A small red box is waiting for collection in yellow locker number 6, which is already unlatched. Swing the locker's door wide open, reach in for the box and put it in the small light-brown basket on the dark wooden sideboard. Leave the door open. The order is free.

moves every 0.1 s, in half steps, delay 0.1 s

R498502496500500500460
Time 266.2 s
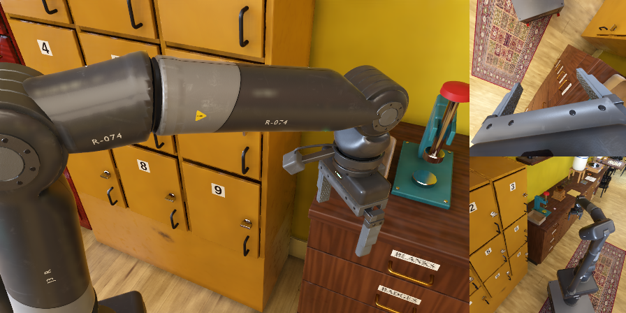C539 R541619354500600500468500595110e444547319

R498506504500500500460
R499512516500500498460
R497524536500498496500
R496536552500498494460
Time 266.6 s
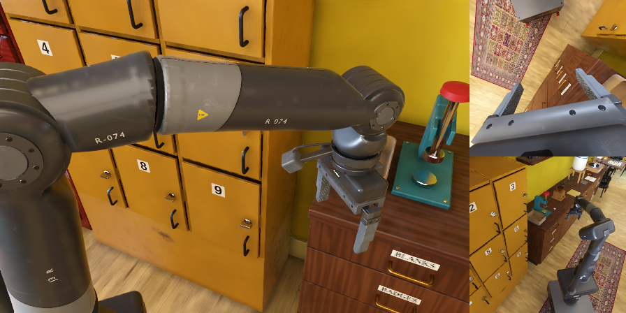C539 R541621357500600500468501595103e444547320

R494546571501496492460
R491552585501496490460
R485556589501496488460
R481560592501496488463
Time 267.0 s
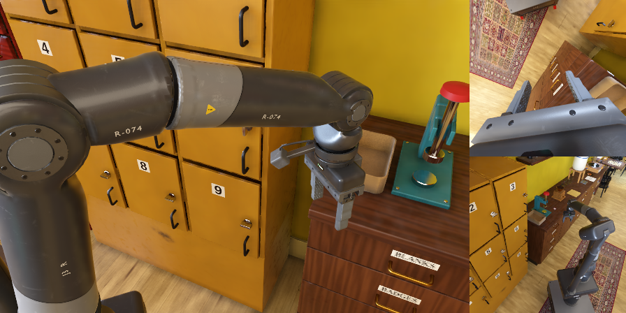C539 R539630373506600499466503594067e447548322

R477558590503494488500
R473558590503494488500
R469556589505494486500
R465554587507494485500
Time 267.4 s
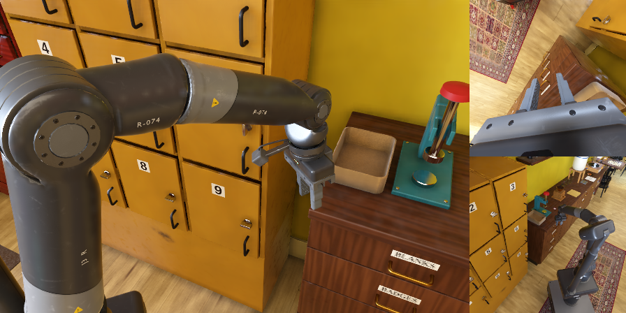C539 R535642392515599501463505593034e451549327

R459552588507492485500
R455550588507492483500
R449546586509492483500
R444540585511492483500
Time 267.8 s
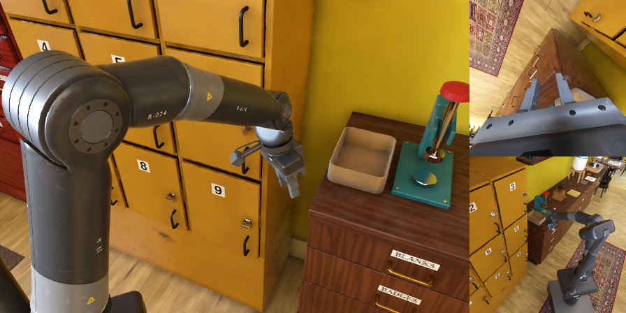C539 R527653411525597506459506591034e453550333

R440536585511492481500
R438532585513490481500
R434524585515490481500
R432516584516488479500
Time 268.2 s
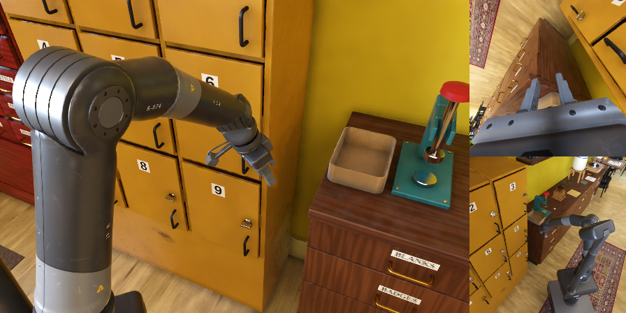C539 R515660429537592515454504588034e452551340

R429508588516488479500
R429498586518488478500
R432492582518488478500
R442486573519490480500
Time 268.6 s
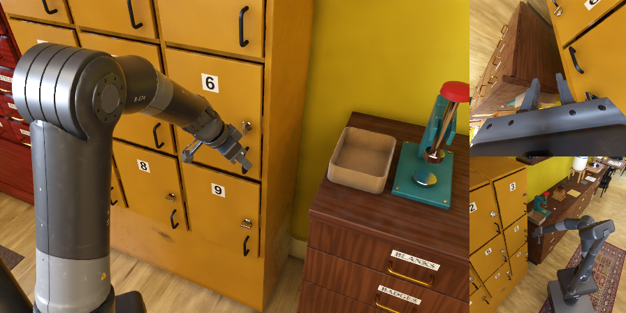C539 R501661447548583528447502585034e448553347

R454484558515492485500
R469486541511494489500
R484490521508496493500
R492496507
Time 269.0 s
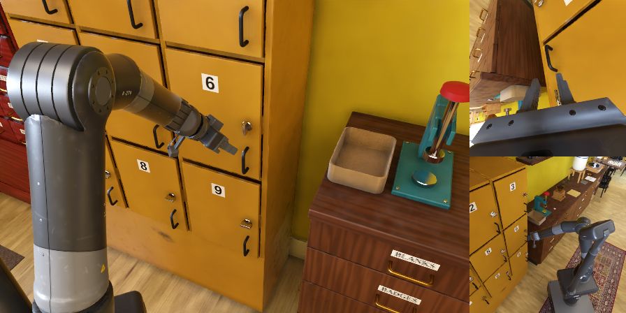C539 R492658458554575538442500582034e444554352

hold
hold
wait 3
R498502494
hold
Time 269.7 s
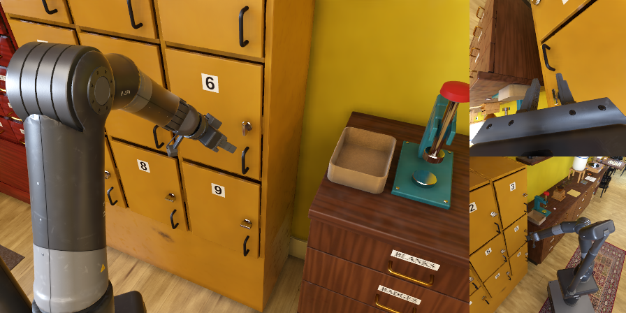C539 R492658459555574539442500581034e443554352

hold
R500502498
R502512500
R506526502
R513548507
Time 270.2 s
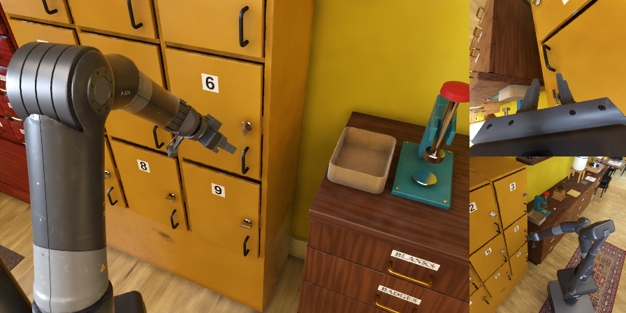C539 R492659459554574539442500582034e443554353

R521566510
R527580516
R532580520
R529568518
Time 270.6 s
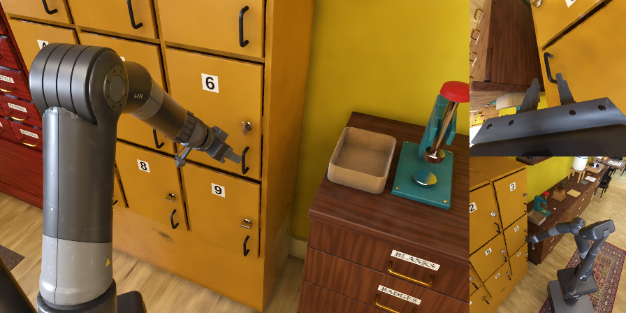C539 R496671461555574539442500582034e446559363

R525552514
R519536513
R515526509
R508514503
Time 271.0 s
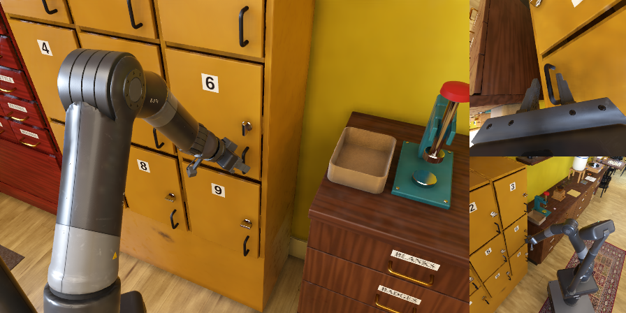C539 R502683465555574539442500582034e448565373

hold
R500502496
hold
R498502496500500500472
hold
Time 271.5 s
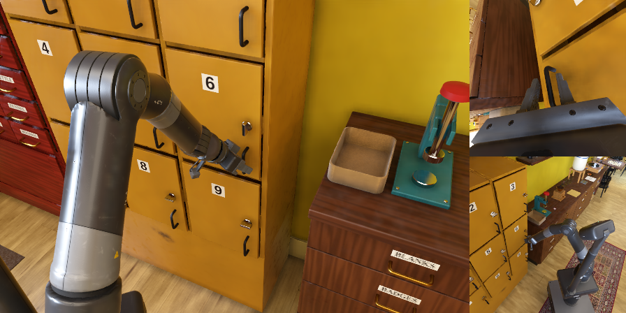C539 R503684466554574539442500581034e449566374

hold
hold
hold
hold
hold
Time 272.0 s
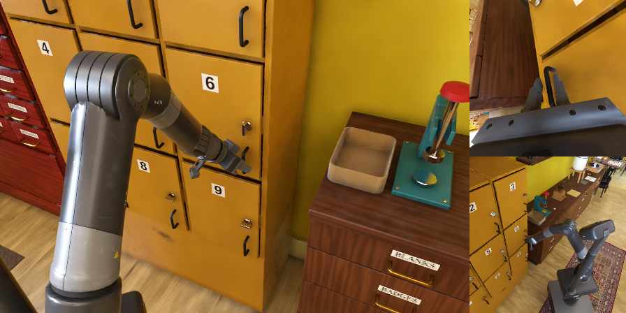C539 R503684466554574539442500581019e449566374

hold
R500500494
R495500486500504500500
R486500473502508500500
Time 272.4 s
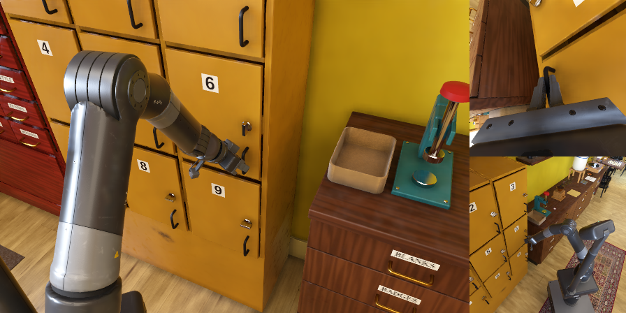C539 R503684466555574539442500582010e449566374

R473502458502512500500
R462502445502516500500
R445502436500522500500
R432502429500524500500
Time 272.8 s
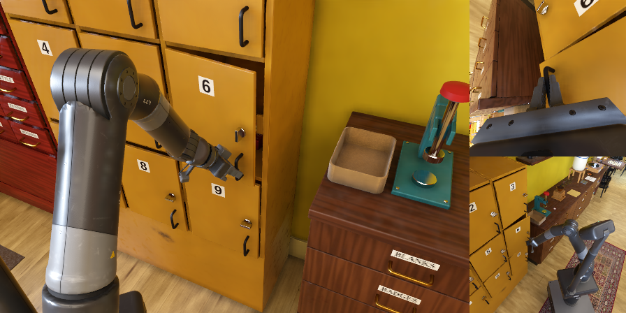C539 R497684458558574533450500587010e446564372

R420502430500526500500
R415502434502524502500
R409504443500524502500
R406504451500524502500
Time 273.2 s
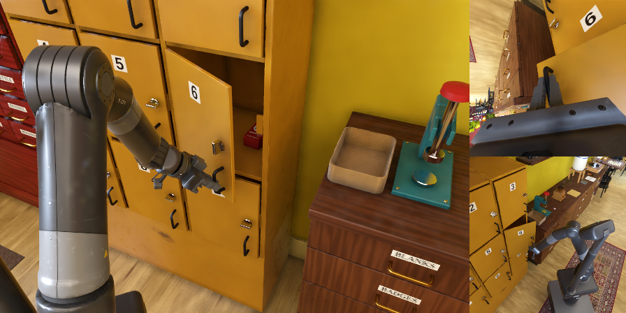C539 R480684445563574522467500594010e439561368

R401504460500524500500
R399504468500522500500
R396504476500520502500
R394504484500520502500
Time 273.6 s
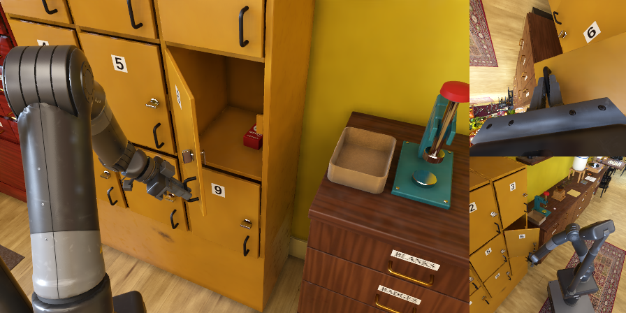C539 R461684438567574511484500599010e432560367

R393504494500520502500
R394504502500518500500
R395504512500518502500
R397504520500516502500
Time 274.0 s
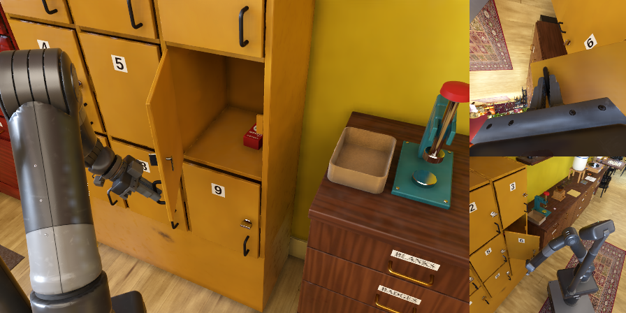C539 R440684438568574501498500600010e424563372

R400504530500516502500
R404504536500514502500
R419504538500512502500
R433504535500508502500
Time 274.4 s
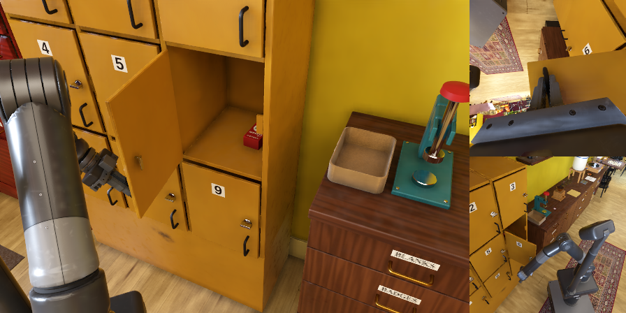C539 R421684444567574493511500599010e416570380

R452504530500506502500
R468504521500504502500
R483504511
hold
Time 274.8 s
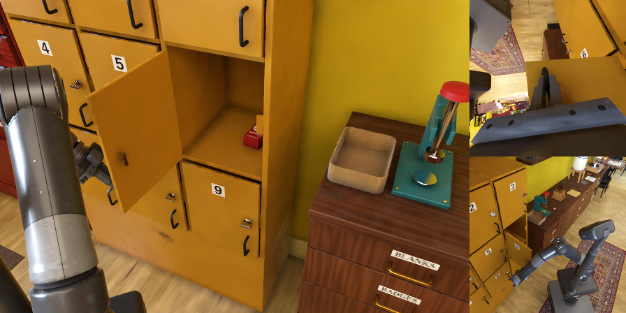C539 R412684449567574489516499599010e412576385

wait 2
R498502500500498502540
R498502500500498502540
R498500500500498502540
R496498498500498502540
R488490499500498502540
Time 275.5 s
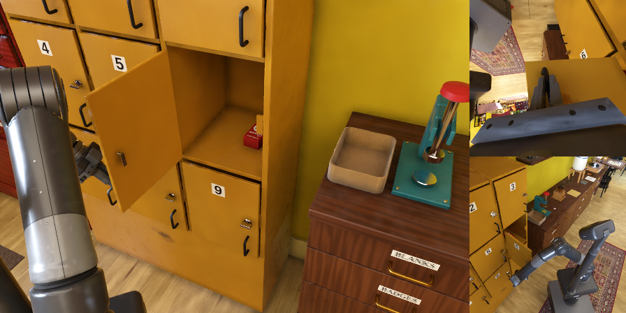C539 R411684450567574490516499599014e411576386

R476480500498498502540
R462468497498496506540
R453462490501492512540
R450458478501488518540
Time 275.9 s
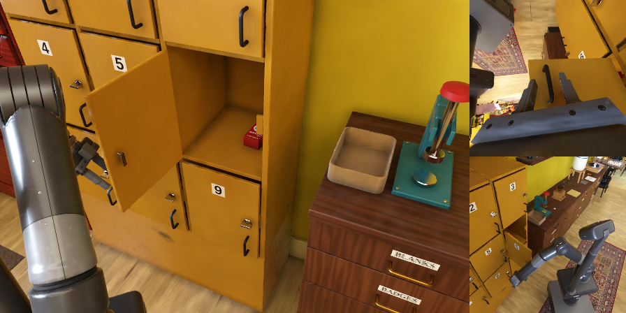C539 R406679450564576491513501599050e411575384

R451460464502484522540
R462464447502482524532
R474468430502482522500
R493472410502482520500
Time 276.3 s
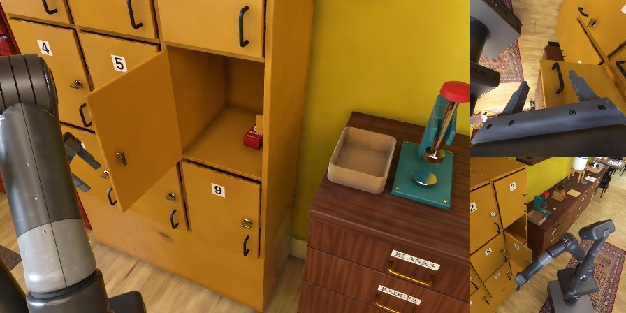C539 R397671442552585499502500600086e414566374

R508472397502484520500
R530472393501486516500
R546476398501490514500
R561480413503492512500
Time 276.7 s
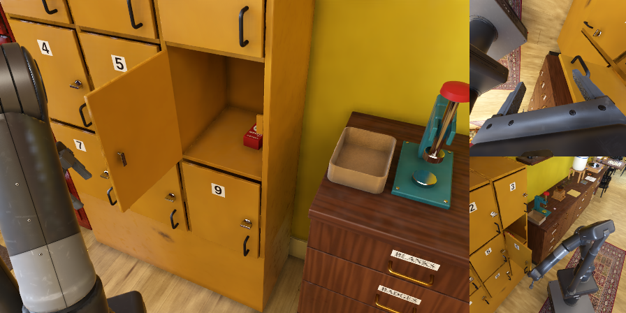C539 R401665422541591506490498600096e422554352

R573480432505494510500
R585482457507494508500
R597486480507496508500
R605490506509496507500
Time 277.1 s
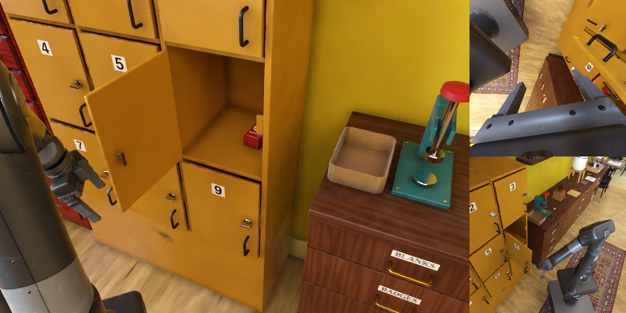C539 R417661411534593511486493599096e429548328

R608492524510498505500
R608494542512498505500
R602498552512498503500
R597500565512498503500
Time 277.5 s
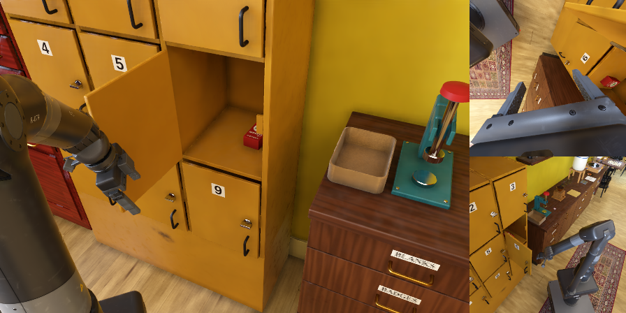C539 R439660417529594519485485598096e431547320

R592502573510498503500
R585504582512498503500
R577508588512498501500
R570510595512498501500
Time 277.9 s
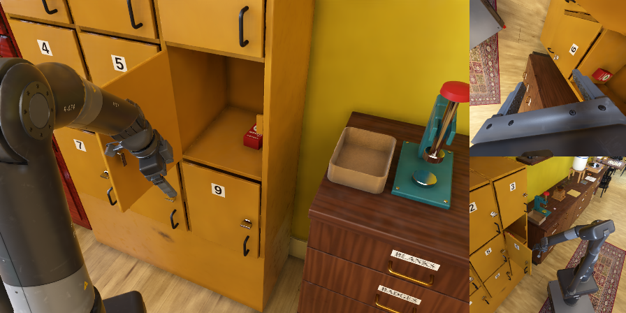C539 R457660432527593526484477596096e435548329

R564512599512496503500
R558514602514496503500
R552516606514496501500
R545516611514496501500
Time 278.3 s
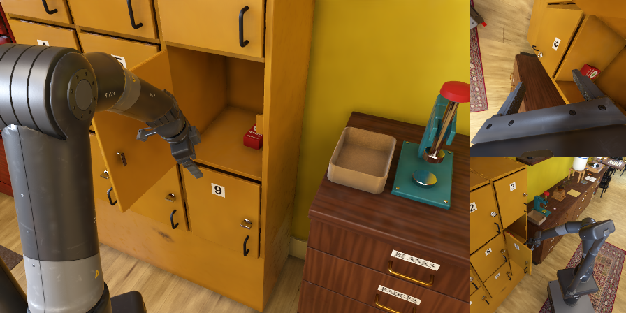C539 R471663453524591534482469594096e441551345

R539516611512496501500
R530516604512498501500
R521516593510498501500
R514512571508498501500
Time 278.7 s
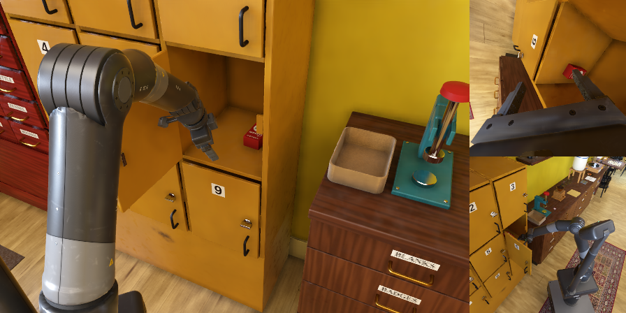C539 R480666474523588542481462591096e447558361

R506510548506498502500
R500504524
hold
hold
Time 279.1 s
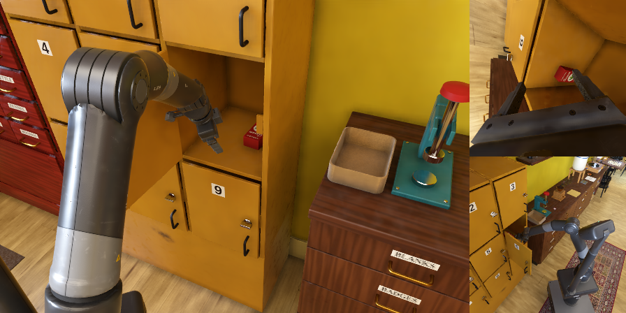C539 R481667483522587544480459589096e451563369

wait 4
R496500498
hold
hold
hold
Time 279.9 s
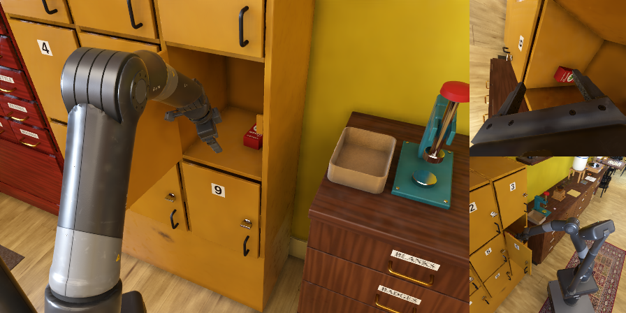C539 R481667484522587545480459589096e450563369

R502504502500496496500
R509510507498492494500
R515520517495486490500
R524526524493482487500
